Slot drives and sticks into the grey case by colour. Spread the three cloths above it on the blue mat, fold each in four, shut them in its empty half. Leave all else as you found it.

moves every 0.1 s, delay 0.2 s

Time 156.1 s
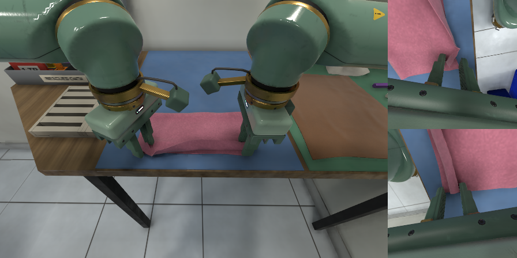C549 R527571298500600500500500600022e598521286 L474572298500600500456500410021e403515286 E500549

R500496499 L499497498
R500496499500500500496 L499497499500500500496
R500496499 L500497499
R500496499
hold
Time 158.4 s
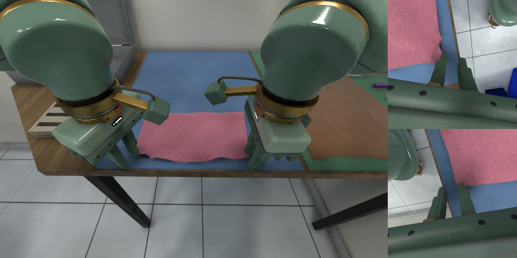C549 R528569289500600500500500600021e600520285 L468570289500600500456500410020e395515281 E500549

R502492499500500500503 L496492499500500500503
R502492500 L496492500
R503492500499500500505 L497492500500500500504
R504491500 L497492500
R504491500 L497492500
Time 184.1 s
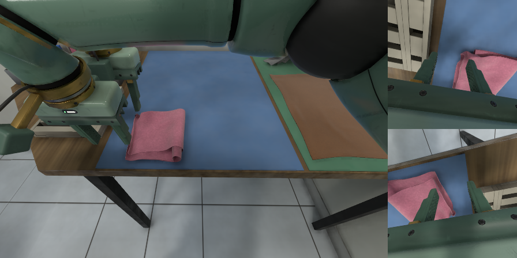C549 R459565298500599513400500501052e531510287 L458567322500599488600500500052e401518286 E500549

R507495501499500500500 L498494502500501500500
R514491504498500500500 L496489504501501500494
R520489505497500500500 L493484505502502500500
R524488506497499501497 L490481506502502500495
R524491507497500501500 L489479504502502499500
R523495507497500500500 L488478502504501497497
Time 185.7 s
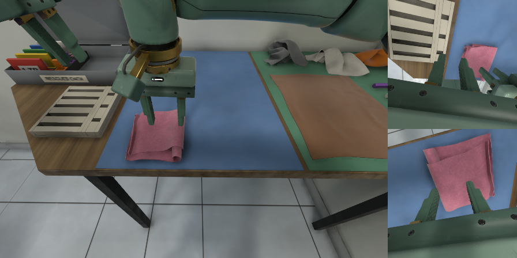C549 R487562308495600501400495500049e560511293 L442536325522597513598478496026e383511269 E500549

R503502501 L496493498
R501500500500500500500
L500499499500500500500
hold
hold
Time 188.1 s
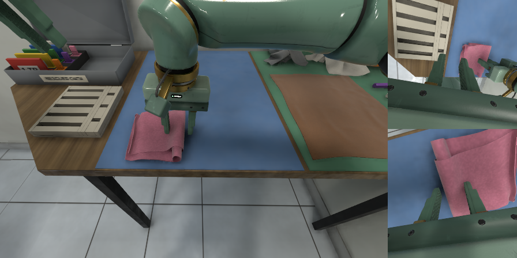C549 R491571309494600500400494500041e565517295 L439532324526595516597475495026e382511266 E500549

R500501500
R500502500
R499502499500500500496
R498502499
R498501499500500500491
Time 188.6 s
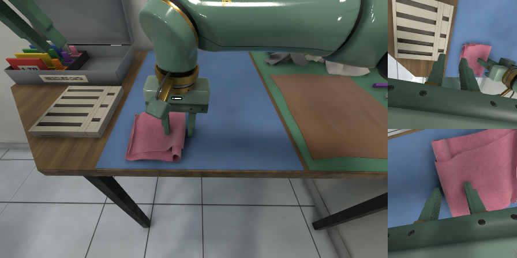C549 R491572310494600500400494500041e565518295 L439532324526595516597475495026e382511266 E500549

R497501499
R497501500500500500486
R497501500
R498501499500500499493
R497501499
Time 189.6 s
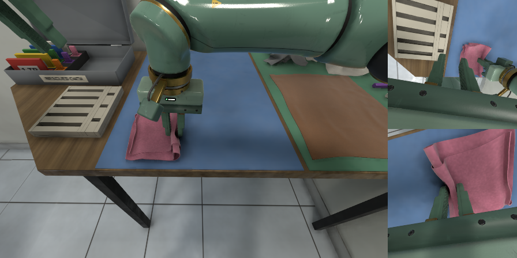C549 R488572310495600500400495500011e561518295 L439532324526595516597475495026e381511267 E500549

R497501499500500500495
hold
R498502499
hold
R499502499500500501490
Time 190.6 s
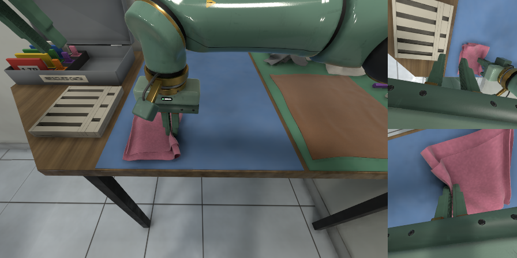C549 R487572310495600500400495501004e560517295 L439532324526595516597475495026e382511266 E500549

R493476499500500498500
R491475500500500498500
R491475501500500498500
R494474502500502498500
R497473502501505498500
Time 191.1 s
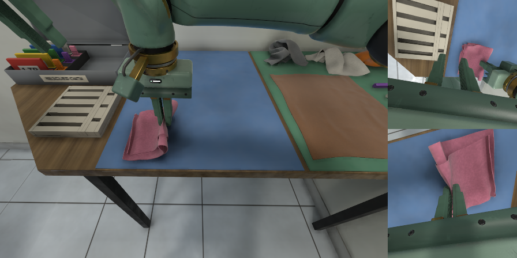C549 R483561310497600500400497500004e554509292 L439532323526595516597475495026e382511266 E500549

R499472503502509499500
R501472505503513500500
R502472506503514500500
R502474507502514500500
R502479507502514501500
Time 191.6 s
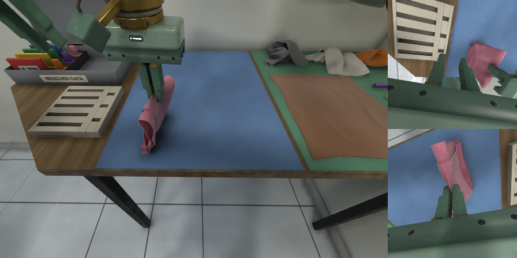C549 R482546312499600503401499516004e550500288 L439532324526595516597475495026e382511266 E500549

R502484508503515501500
R504486508504515502500
R506488507504515502500
R508488508503515503500
R509488508503515503500
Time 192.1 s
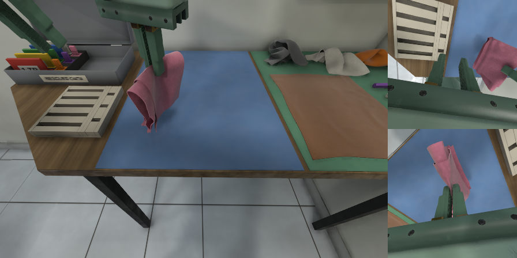C549 R484536316499600508409495542004e550496285 L439532324526595516597475495026e382511266 E500549

R511490508504515502500
R514490508504516502500
R515491508503515502500
R516492509503515502500
R518493509503515502500
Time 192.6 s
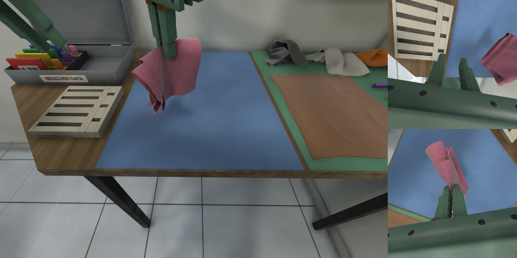C549 R490531321497599515426488566004e556493284 L439532324526595516597475495026e382511266 E500549

R520493509503515502500
R521494509504515503500
R521495510504515502500e517503501
R521496510503514502500e515503501
R520498508502512502500
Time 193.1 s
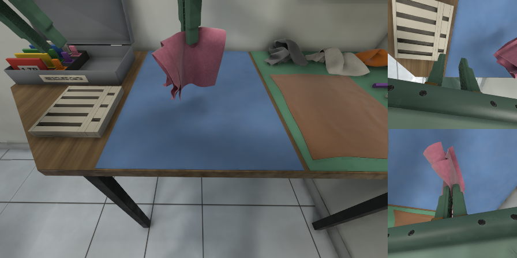C549 R500527327498597522449480583004e565493284 L439532324526595516597475495026e382511266 E500549

R516498506502509501500
R511498504502507501500
R506499501
hold
R500499500500501500500
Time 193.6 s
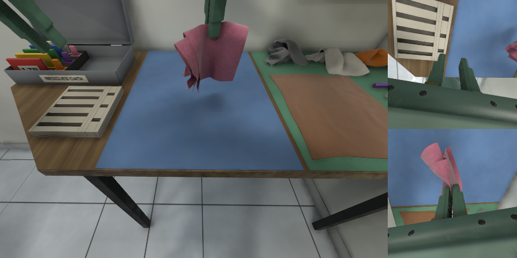C549 R509527331500597526465475590004e570493284 L439532324526595516597475495026e382511266 E500549

hold
R500499499
hold
hold
hold
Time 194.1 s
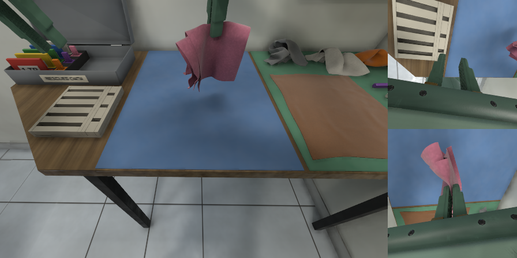C549 R509527331500597526466476591004e570493284 L439532324526595516597475495026e382511266 E500549

hold
hold
hold
hold
B500502500
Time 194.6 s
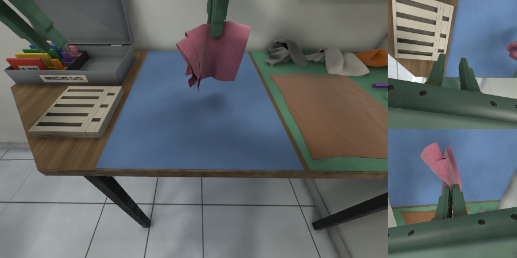C549 R509527331500597526466475591004e570493284 L439532324526595516597475495026e382511266 E500549

B502506500
B503511500
B504517500
B506522500
B508527500
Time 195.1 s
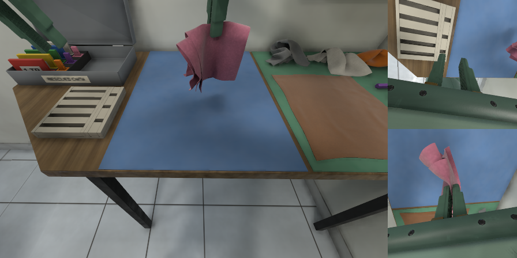C549 R509527331500597526466476591004e569493284 L439532324526595516597475495026e380511267 E500549

B509532500
B510537500
B512541500
B513545499
L500500500 B513548499
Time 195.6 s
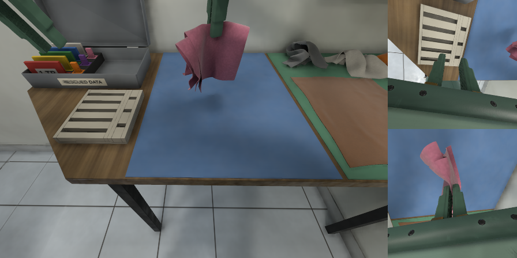C549 R509527331500597526466475591004e568493285 L439532324526595516597475495026e379511267 E500549

B514551500
B514551501
B514553500
B515553499
B515553500
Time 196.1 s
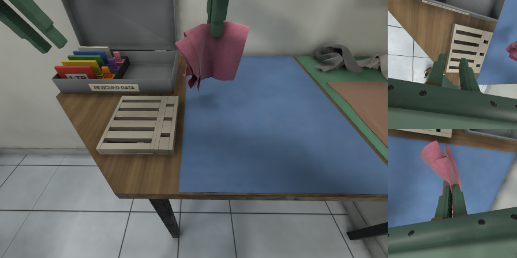C549 R509527331500597526466475591004e567493284 L439532324526595516597475495026e379511267 E500549

B515554500
B514552500
B514551500
B513547500
B512544499
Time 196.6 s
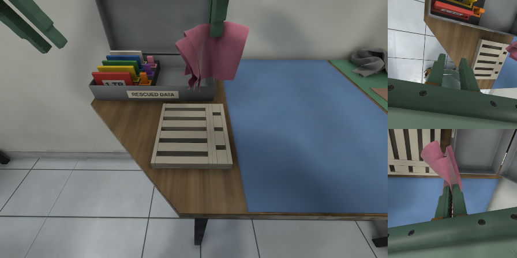C549 R509527331500597526466476591004e567493284 L439532324526595516597475495026e379511267 E500549

B511541500
B511538500
B509533500
B507528500
B507523500
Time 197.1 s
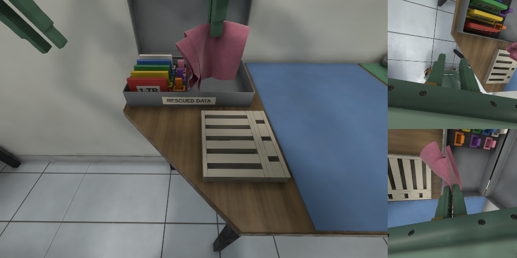C549 R509527331500597526466476591004e569493284 L439532324526595516597475495026e380511267 E500549

B505518500
B503512500
B502506500
hold
hold
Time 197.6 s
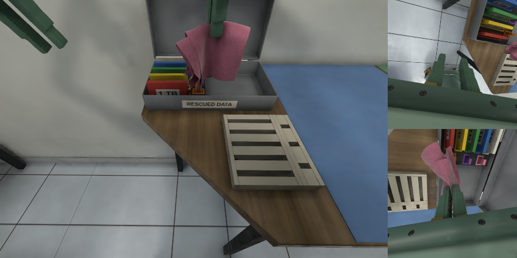C549 R509527331500597526466476591004e570493284 L439532324526595516597475495026e382511267 E500549

hold
hold
hold
hold
hold
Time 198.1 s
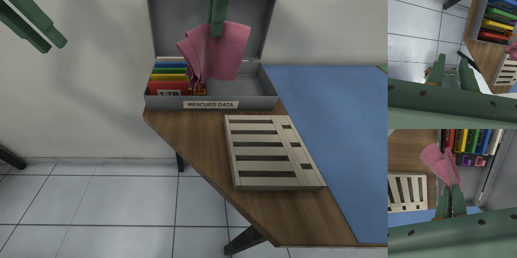C549 R509527331500597526466475591004e570493284 L439532324526595516597475495026e382511266 E500549

hold
hold
hold
hold
hold
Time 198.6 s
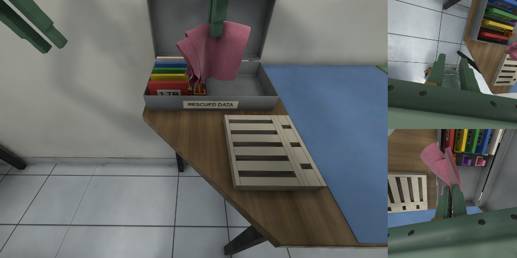C549 R509527331500597526466476591004e570493284 L439532324526595516597475495026e382511266 E500549

hold
R504499503501502500500
R509498506501503501500
R513498510502504502500
R515498513502506502500
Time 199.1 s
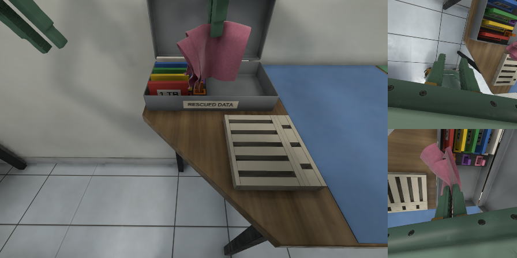C549 R510527332500596527467475591004e571494284 L439532324526595516597475495026e382511266 E500549

R516498514502506502500
R515498515503506502500
R515498515503506501500
R514499515503506501500
R512499515503506502500
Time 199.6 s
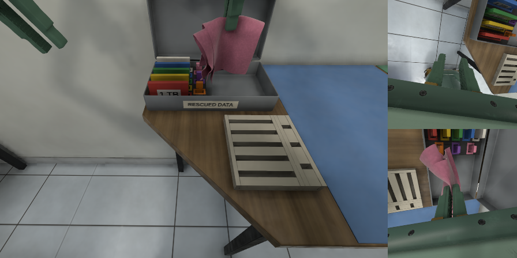C549 R518526340499595530478470593004e575495284 L439532324526595516597475495026e382511266 E500549

R511499515502506502500
R510499515502506502500
R508500516502505501500
R508501518502504501500
R508503518502503501500
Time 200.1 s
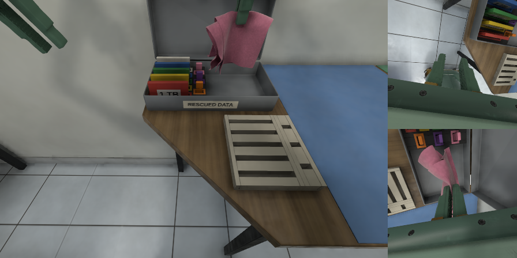C549 R524526348500594534490466594004e576497285 L439532324526595516597475495026e382511266 E500549

R508505518
R507507519501502501500
R506508519502503501500
R505509518502503501500
R504509517501502501500
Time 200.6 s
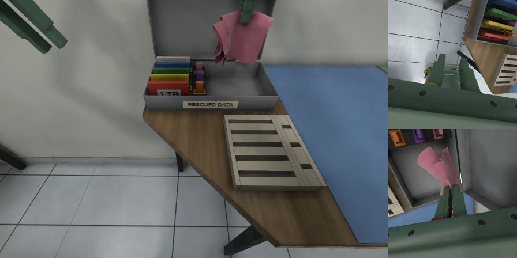C549 R528529359500594535495465593004e572501288 L439532324526595516597475495026e382511266 E500549

R504510515501502501500
R502512513502502501500
R501513511502502501500
R501515510
R500517508
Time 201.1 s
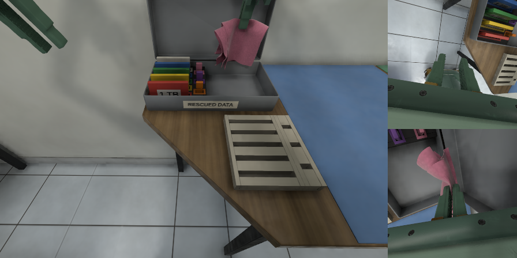C549 R530536368500593537499463593004e569506291 L439532324526595516597475495026e382511266 E500549

R500518506
R500517503
R501514495
R500511487500500500500
R500510481
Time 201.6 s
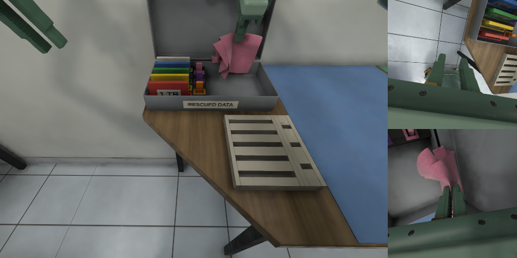C549 R530545372500593538500462593004e571511292 L439532324526595516597475495026e382511266 E500549

R500510479
R500510480
R500511482
R500512483
R500512484
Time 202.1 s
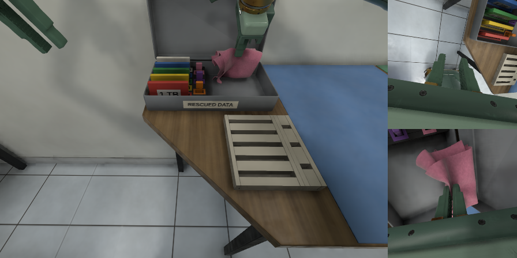C549 R530551362500592538500462592004e582512291 L439532324526595516597475495026e382511266 E500549

R500512484
R500512483e511509499
R500512483499500500500
R500512484498500500500
R500513484
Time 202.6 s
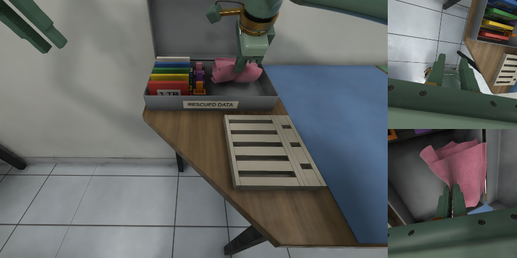C549 R530559353500592538500462592004e588516289 L439532324526595516597475495026e382511267 E500549

R500513484498500500500
R500512485
R500510487
R500507490499500500500
R500505493
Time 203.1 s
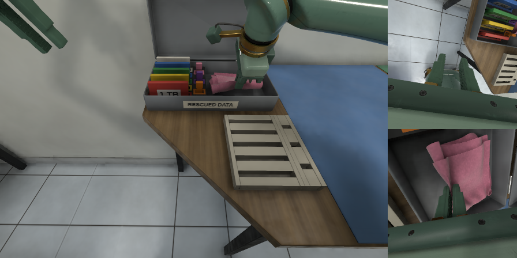C549 R530566345500593536500464593004e592519288 L439532324526595516597475495026e382511266 E500549

R500503496499501500500
R500500498
hold
hold
hold
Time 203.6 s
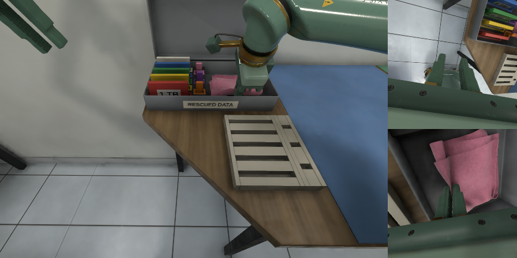C549 R530568343500594534500466594004e593520288 L439532324526595516597475495026e382511266 E500549

hold
R500499500
hold
hold
hold
R500499500500500500514
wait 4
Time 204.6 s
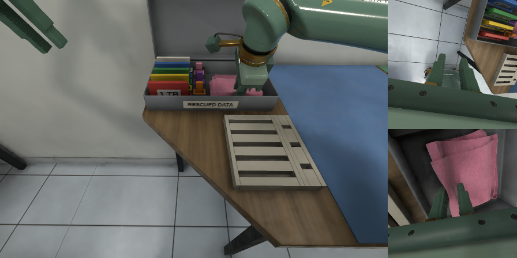C549 R530568343500594534500466594018e593520288 L439532324526595516597475495026e382511266 E500549

hold
R500494497
R499488495500500500503
R500482494
R500478493
R501476492
R502477492
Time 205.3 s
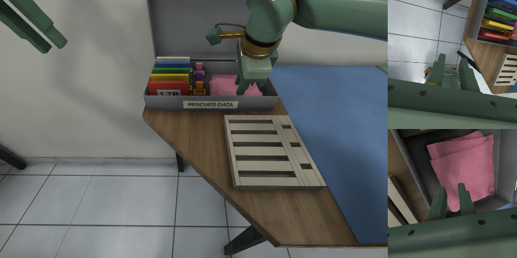C549 R530561340500594534500466594021e593516287 L439532324526595516597475495026e382511266 E500549

R503478492501501501500
R504478492502503502500
R506478493504506503500
R509479494506508504503
R511480494506508504500
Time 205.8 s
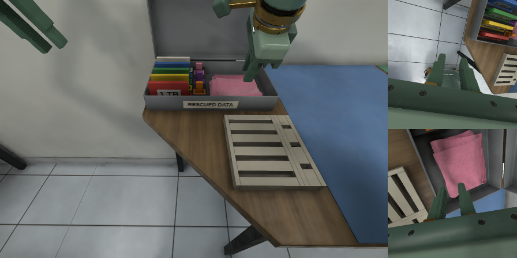C549 R532549337499593538506462592021e596510283 L439532324526595516597475495026e382511266 E500549

R513481494506508504500
R515482494505508503500
R515485495504507503500
R512488496504505502500
R508491497503504501500
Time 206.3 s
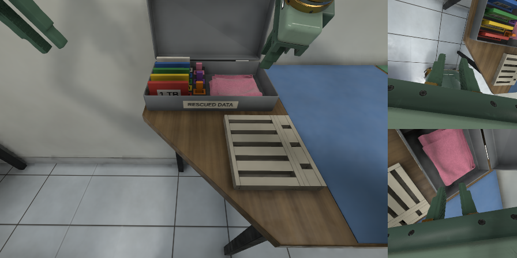C549 R539539334499588547522454586024e603507277 L439532324526595516597475495026e382511267 E500549

R504496498501502501500
hold
hold
hold
R499496500500502503500 L500497500502500499500
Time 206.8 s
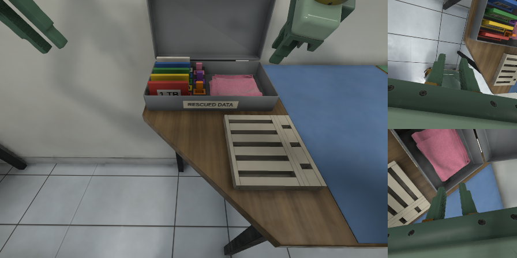C549 R542537333499587550526452584024e605507276 L439532324526595516597475495026e382511266 E500549

R499494500499504507500 L501494502504501498500
R499492501498505511500 L502492503506501498500
R498491501498507514500 L502490504508501498500
R498490501498508515500 L502490504508502497500
R498490502498507515500 L502490503508502497500
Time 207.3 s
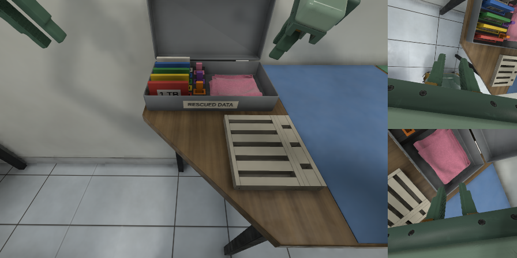C549 R541534334490587548539459582024e607509276 L440529325529593524596473491026e381512265 E500549

R498490502499507515500 L503490504508502497500
R498490501498508514500 L503489504508502497500
R498489501498507514500 L502489504508501497500
R497488502498507515500 L502489504508501496500
R498489502498508515500 L502489504508502496500
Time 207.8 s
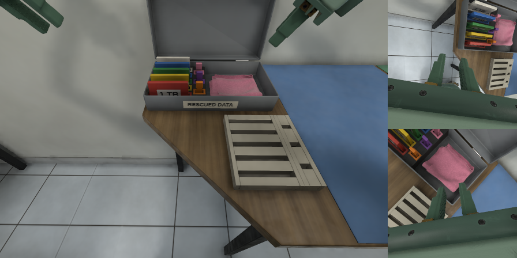C549 R540529335473584547560476577024e610514275 L441523328535586537594469484026e379513264 E500549

R498489502498508515500 L502489503508502497500
R498489502499507515500 L502489503508502497500
R498488502498507515500 L502489504509502497500
R498488502498507515500 L502489504508501497500
R498489502498507515500 L502489504508501497500
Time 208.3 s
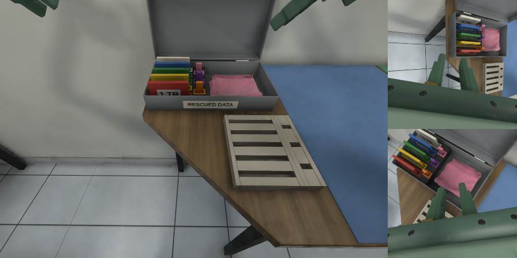C549 R539523336457576549574499567024e613519274 L442518330541577548591467475026e377516262 E500549

R499489502498507515500 L503489504508502497500
R499488503498508514500 L502489503508502497500
R498488502498508514500 L502489503508501497500
R498488502499507515500 L502489503508501497500
R499489502499507514500 L502490503508502497500
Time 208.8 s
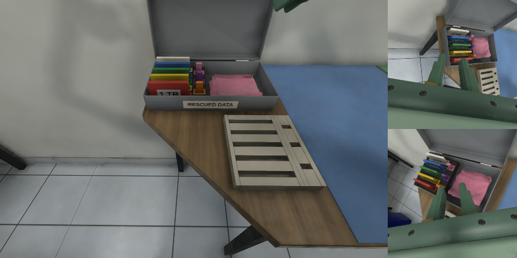C549 R538517338445564553580523556024e615524274 L444512333547567557588466468026e376518261 E500549

R500490502499506512500 L502491503507502497500
R499492501499504509500 L501492502505501498500
R500495501499503506500 L501495501504500499500
R500496500500502504500 L501497500502500499500
hold
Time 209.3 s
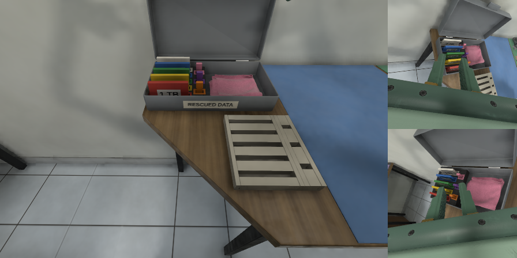C549 R538512339438553558579540547024e616528273 L444508334551558563586466462026e375519261 E500549

R500499499500500500500
hold
E500499
E500483
E500455
E500421
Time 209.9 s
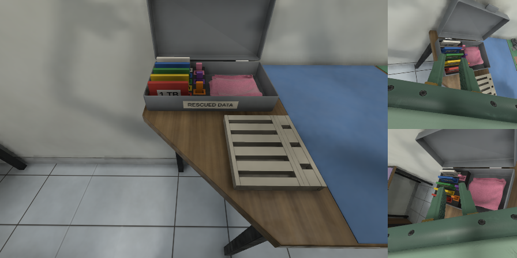C548 R538512339438552558578541547024e616529273 L445508334551558564586466462026e375520260 E500548

E500391
E500372
E500366
E500375
E500399
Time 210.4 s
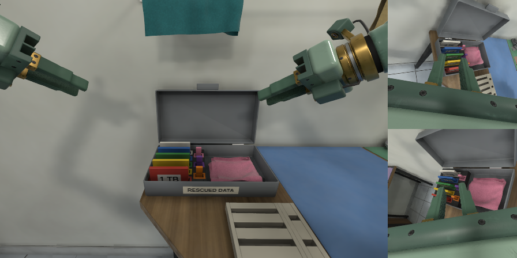C516 R537525336438552558578541547024e616541270 L444520331551558564586466462026e375532257 E500516

E500434
hold
hold
hold
hold
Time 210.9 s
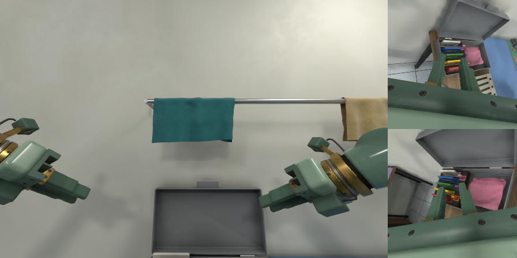C495 R537533338438552558578541547024e616550272 L444529333551558564586466462026e375541259 E500494

hold
hold
R499494503503499500500 L503495503504501500500
R497487508507499500500 L507490508507502499500
R496481511511499501500 L512485512510503498500
R496477513513498501500 L514482515513504498500
